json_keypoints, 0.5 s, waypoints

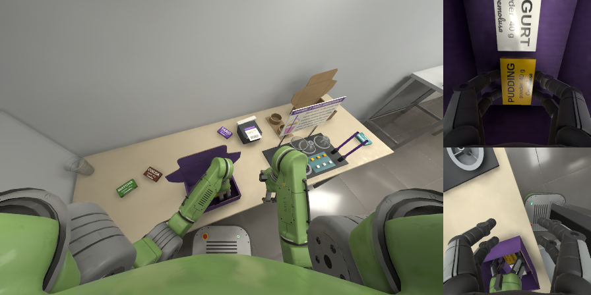R 299 -195 150, 0 0 -100, -100 0 0, 70, tips 18 -43 147, 18 43 147, -18 43 147, -18 -43 147. L 337 1 20, 0 0 -100, 94 35 0, 54, tips 18 35 146, 18 -35 147, -18 -34 146, -18 35 147. Base. Head 0 57. Camera 101 0 783, 54 0 -84, 0 -100 0
{"right": {"points": [298.9, -195.8, 270.4, 344.2, -195.3, 150.5, 253.9, -195.5, 150.3], "thumb": [18.4, -43.1, 147.0], "index": [18.4, 43.2, 146.9], "middle": [-18.4, 43.4, 146.8], "ring": [-18.4, -42.6, 146.9]}, "left": {"points": [337.7, 0.9, 140.4, 371.9, 14.1, 20.3, 302.6, -11.6, 20.5], "thumb": [18.3, 35.3, 146.4], "index": [18.4, -34.6, 146.5], "middle": [-18.4, -34.5, 146.4], "ring": [-18.4, 35.4, 146.5]}, "base": [0.0, 0.0, 0.000], "head": [0.001, 0.995]}

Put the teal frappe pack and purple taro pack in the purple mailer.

{"right": {"points": [299.0, -196.0, 270.3, 344.3, -195.4, 150.4, 254.1, -195.7, 150.3], "thumb": [18.4, -43.8, 147.1], "index": [18.4, 43.3, 146.8], "middle": [-18.4, 43.5, 146.7], "ring": [-18.4, -42.8, 146.9]}, "left": {"points": [337.7, 0.9, 140.7, 376.9, 15.8, 20.6, 297.8, -13.5, 20.8], "thumb": [18.3, 40.0, 146.4], "index": [18.4, -40.4, 146.5], "middle": [-18.4, -40.2, 146.4], "ring": [-18.4, 40.2, 146.5]}, "base": [0.1, -0.1, 0.000]}
